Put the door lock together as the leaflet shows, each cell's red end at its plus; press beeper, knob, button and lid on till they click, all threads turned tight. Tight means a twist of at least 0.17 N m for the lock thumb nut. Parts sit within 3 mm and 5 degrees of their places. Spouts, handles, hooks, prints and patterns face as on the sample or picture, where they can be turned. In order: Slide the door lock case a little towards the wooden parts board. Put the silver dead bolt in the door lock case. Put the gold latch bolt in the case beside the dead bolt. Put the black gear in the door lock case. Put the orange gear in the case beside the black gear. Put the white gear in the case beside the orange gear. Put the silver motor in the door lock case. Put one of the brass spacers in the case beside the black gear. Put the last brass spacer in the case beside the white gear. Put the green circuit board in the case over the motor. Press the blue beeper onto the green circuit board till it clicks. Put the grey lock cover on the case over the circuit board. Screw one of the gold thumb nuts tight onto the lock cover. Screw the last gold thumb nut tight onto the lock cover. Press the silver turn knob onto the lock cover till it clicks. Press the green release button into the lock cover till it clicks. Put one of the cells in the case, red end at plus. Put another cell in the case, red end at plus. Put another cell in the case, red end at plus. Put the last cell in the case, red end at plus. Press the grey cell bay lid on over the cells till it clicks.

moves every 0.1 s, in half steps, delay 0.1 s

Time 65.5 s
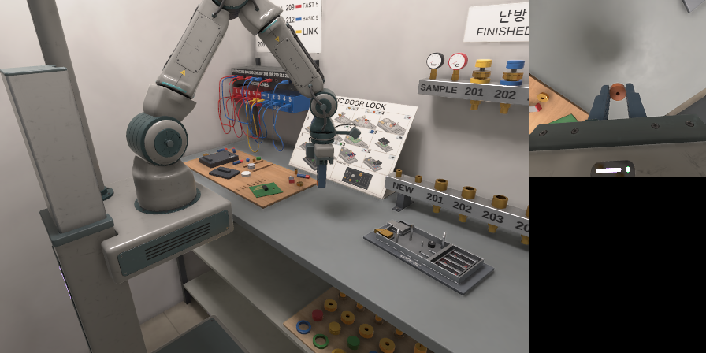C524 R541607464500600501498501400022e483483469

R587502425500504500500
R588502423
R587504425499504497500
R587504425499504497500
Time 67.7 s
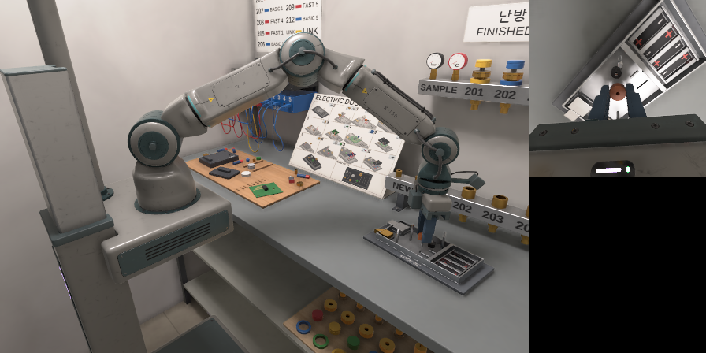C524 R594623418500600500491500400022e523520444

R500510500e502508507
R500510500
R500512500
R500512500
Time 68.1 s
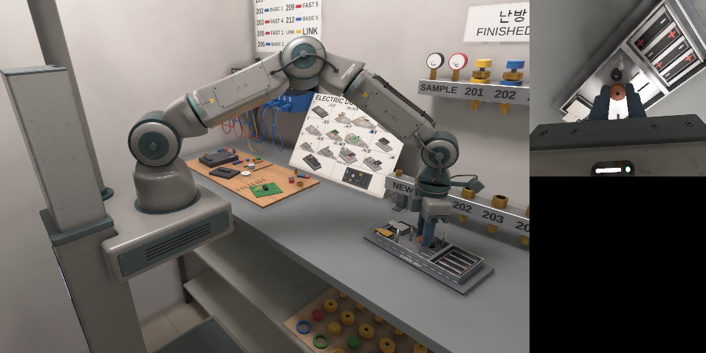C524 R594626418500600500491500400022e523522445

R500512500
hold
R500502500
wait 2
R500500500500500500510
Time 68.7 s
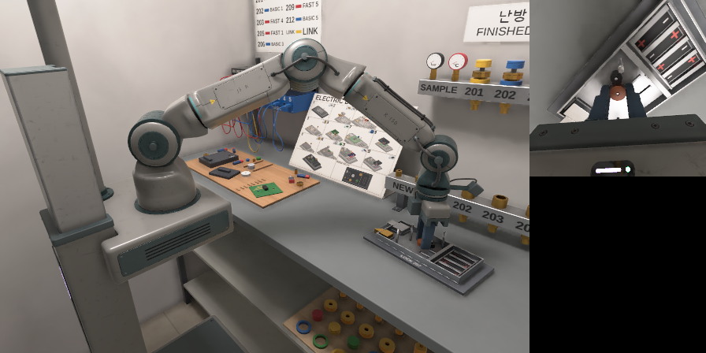C524 R594627418500600500491500400022e524523445

R500500500500500500504
hold
hold
R500490500
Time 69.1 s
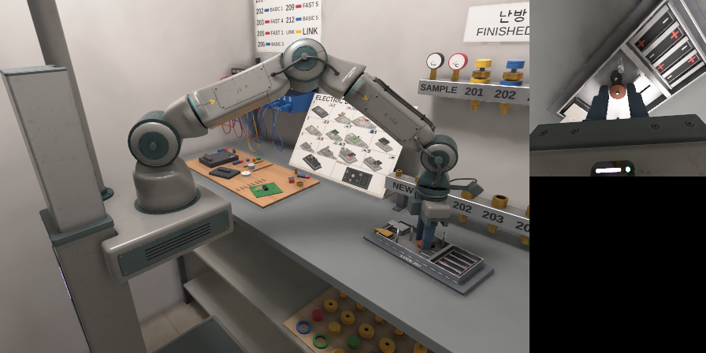C524 R594627418500600500491500400026e524523445

R500468500
R494442506
R482420517
R466420535500496500500
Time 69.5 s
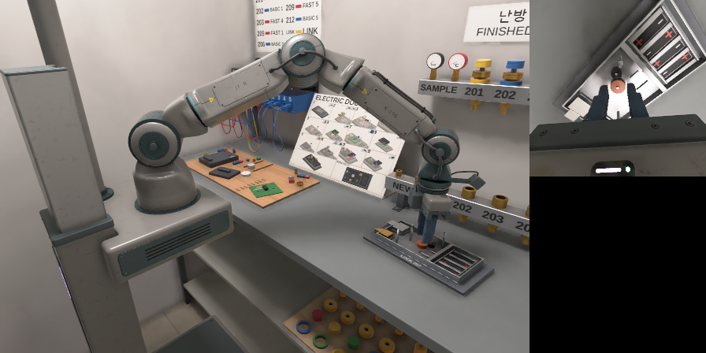C524 R593619419500600500491500400026e520515446

R444442558500494500500
R430466574500492500500
R424480581500492500500
R422486580499492502500
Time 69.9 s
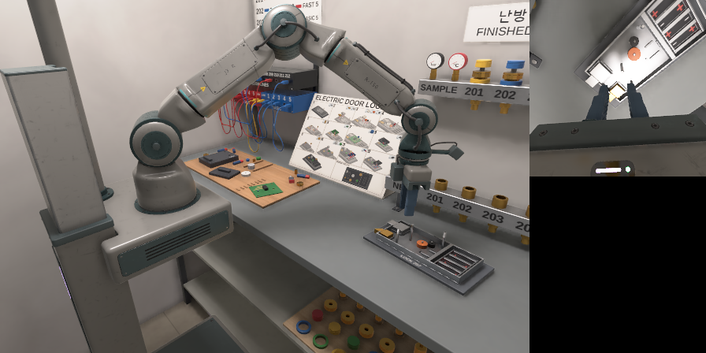C524 R581608431501600500495500400026e508500455

R422490580499492502500e443454547
R422492580500492500500e442458544
R421494582502492501500
R422496580501492503500
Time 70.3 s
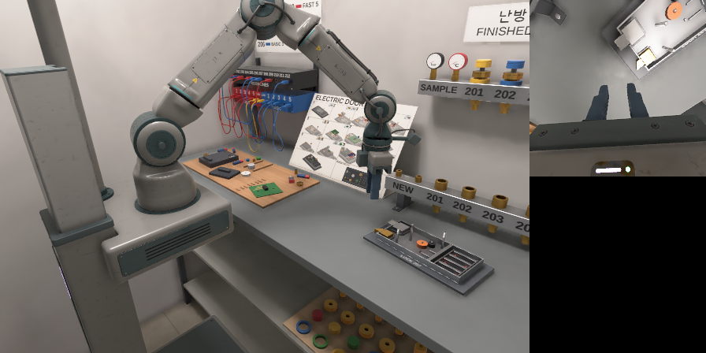C524 R565606449501600500501500400026e496491464

R422500580499490502500
R424500581500490500500
R421500582500492500500
R422502580500492500500
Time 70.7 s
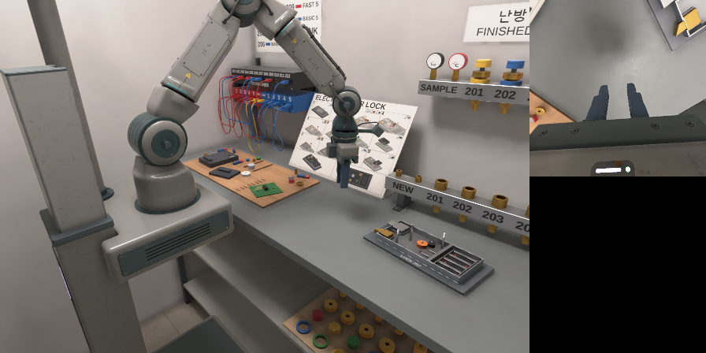C524 R551606464501600500507500400026e487486469

R422504580499492502500
R424504581499492502500
R424506581500492500500
R422508580502492501500e450492530
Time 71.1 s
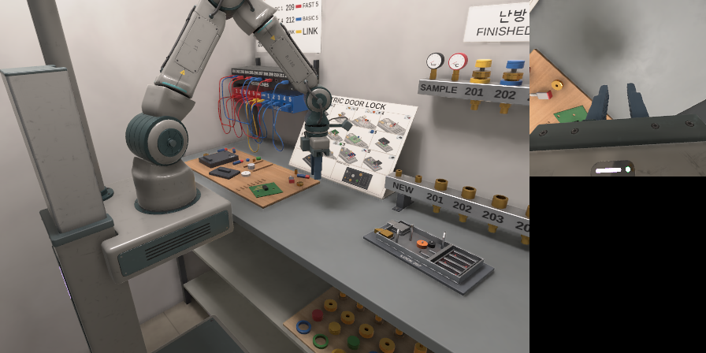C524 R533606483500600500513500401026e474481476

R424508581502492501500
R424508581500492500500
R424510581500492500500
R424512581500492500500
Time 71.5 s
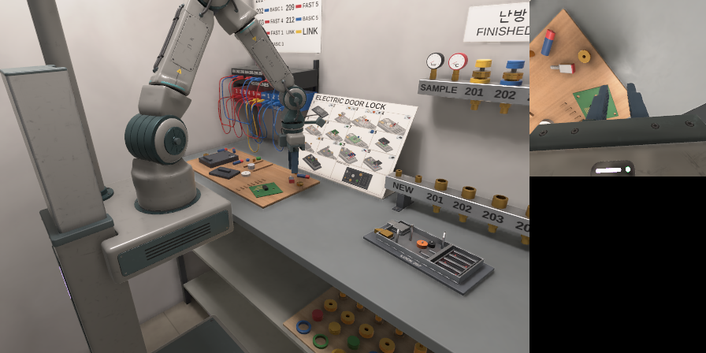C524 R516608500501600501519500402026e463480482

R423514578500492500500
R422514580500492500500
R424516581500492500500
R426518579500492500500
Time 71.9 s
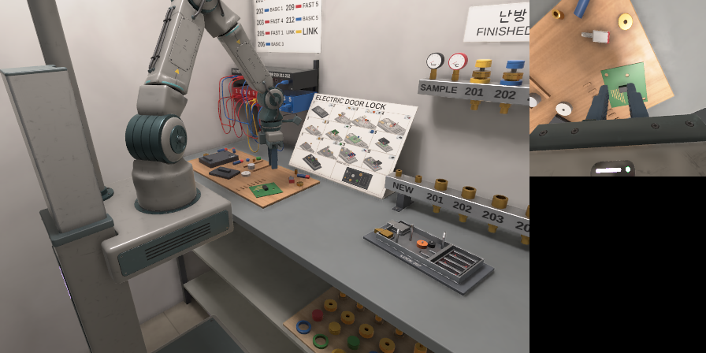C524 R502611515501600500524500403026e456481488

R426522579502490501500
R427526577502492501500
R431530572500492500500
R443534561500494500500
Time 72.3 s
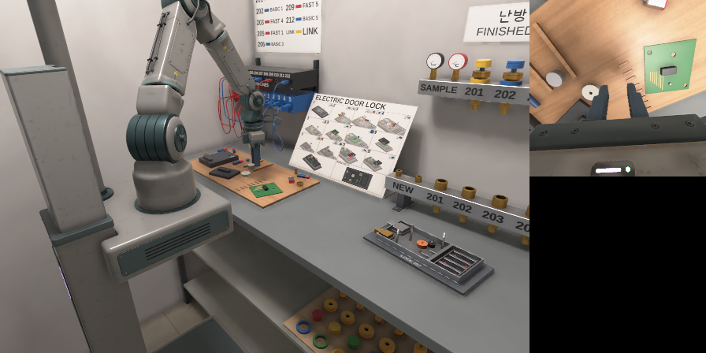C524 R484616534501600501531500405026e446487498

R463534538
R481526519501498503500
R494512506
hold
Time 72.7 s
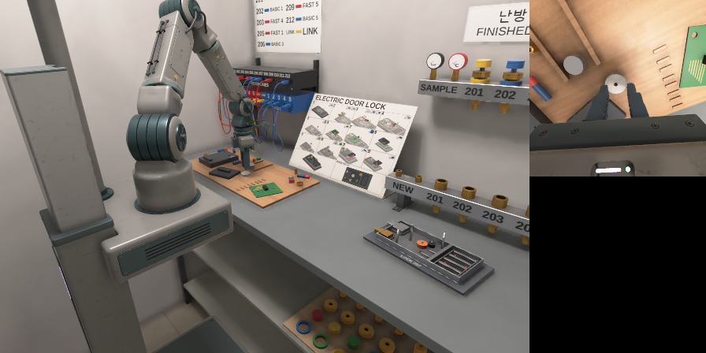C524 R477622542500600500533500406026e445492503

hold
hold
R500500500500500500522
hold
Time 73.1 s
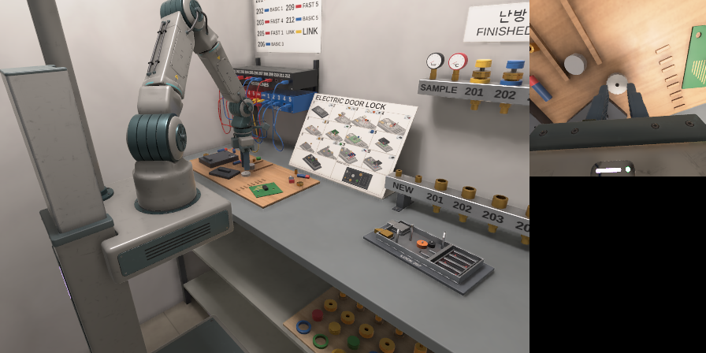C524 R477622542500600501533501406048e445491503

hold
hold
R500508500
R500524500501500498500e497516516
R500534500
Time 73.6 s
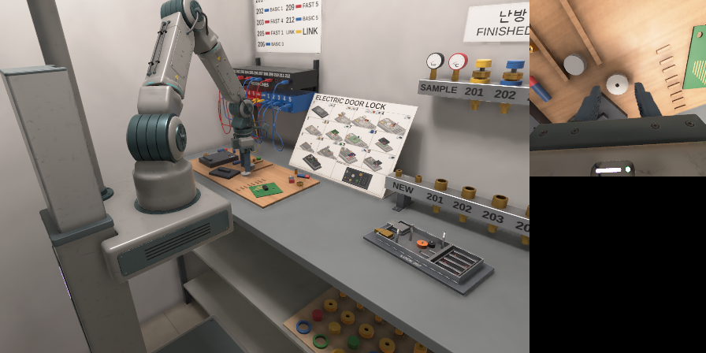C524 R477625542500600501533501406048e445493504

R500530500
R502518501
R501508498
hold
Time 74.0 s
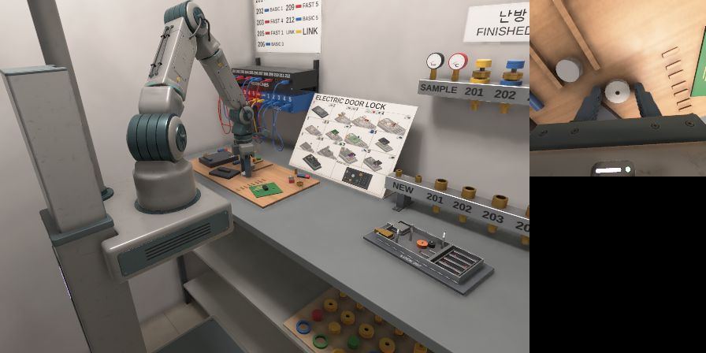C524 R477629542501600501533501406048e446495506

hold
hold
R500500500500500500480
hold
hold
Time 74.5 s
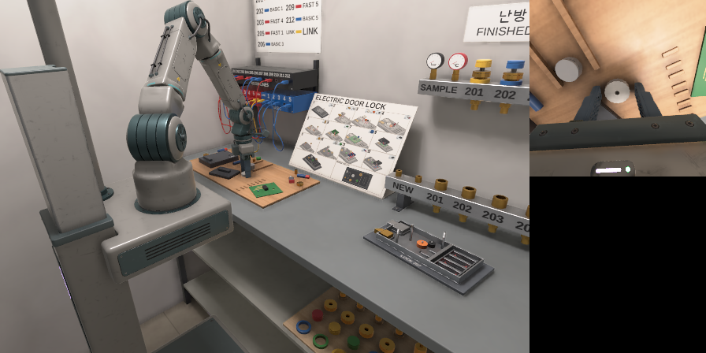C524 R477629542501600501533501406034e446496506

hold
R503492497
R509474490500498500493
R525458474500492500504
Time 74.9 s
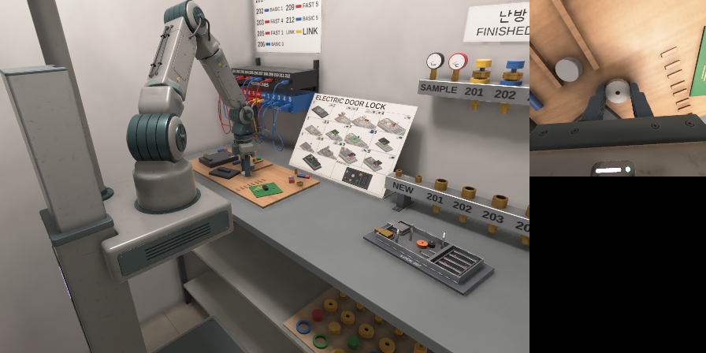C524 R477628541501600501533501406034e446495506

R550454449500484500500
R569458430499476502500
R576466419499474502500
R579474418500474500500
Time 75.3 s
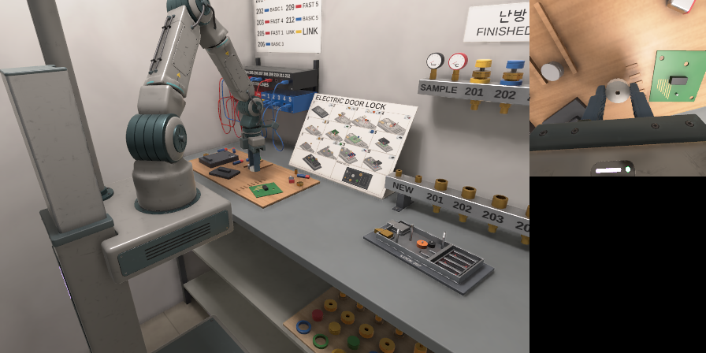C524 R488619530500600501546501411034e451488497

R579478418500474500500
R579480418498474499500
R579484416498474499500
R581486419500472500500
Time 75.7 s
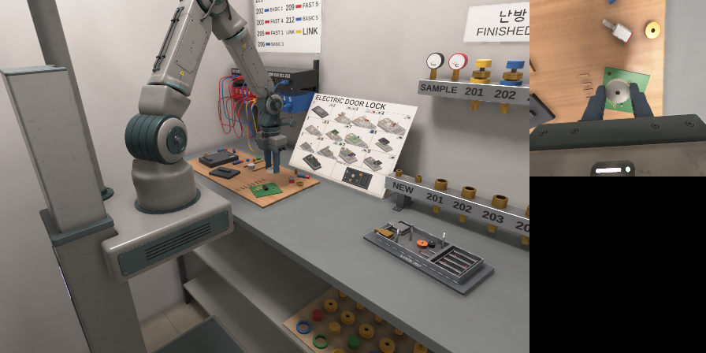C524 R507614510500600501563500423034e466482483

R581488419500472500500
R581488417500474500500e545496458
R579490416500474500500
R581492419498472499500
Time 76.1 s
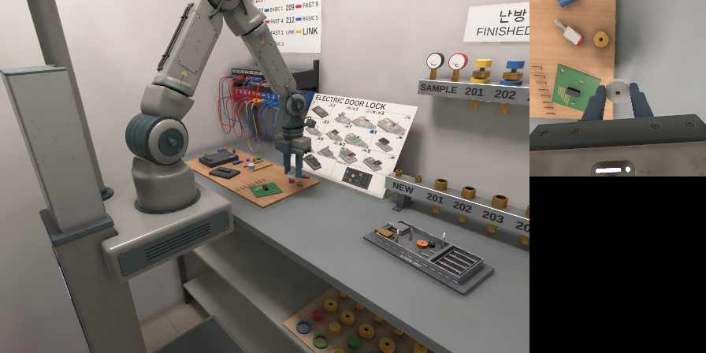C524 R524611493500600501577501437034e477481473

R581492417499472497500
R581492419501474498500
R581494417500474500500
R581496417500472500500
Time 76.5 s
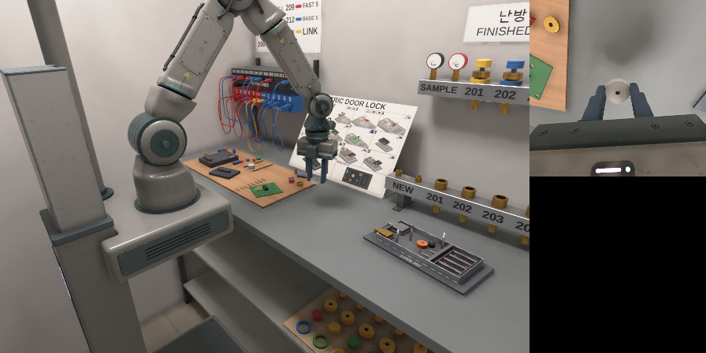C524 R541610475500600501588500453034e487483463

R581496417500472500500
R581496417501474498500
R581498417501474498500
R581500419500472500500
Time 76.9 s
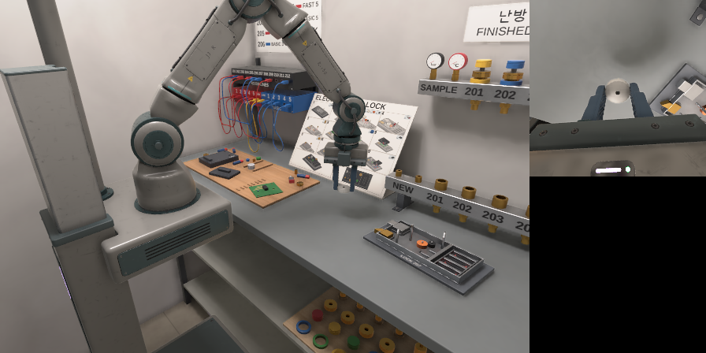C524 R558609457501600501596500472034e497487452

R581502417498472499500
R581504417501474498500
R581504417501474498500e546544454
R581508419500474500500
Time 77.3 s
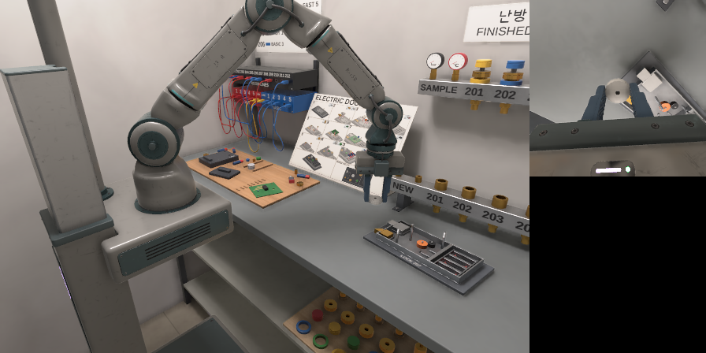C524 R575610439501600501600500491034e507495441

R577512424498474499500
R565516435501478498500
R541520456501486498500
R521518479
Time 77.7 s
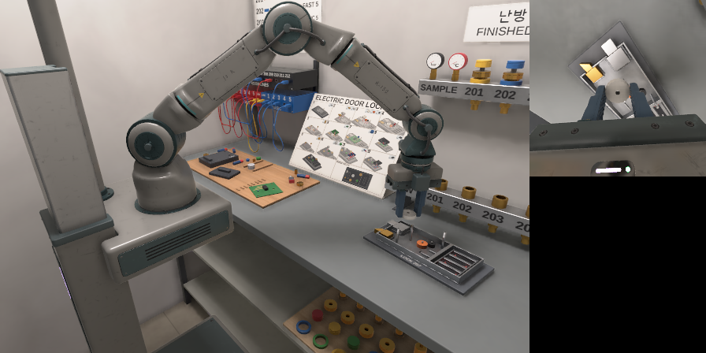C524 R589613425501600501600499507034e515506432

R508510494498498499500
hold
hold
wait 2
R498502499
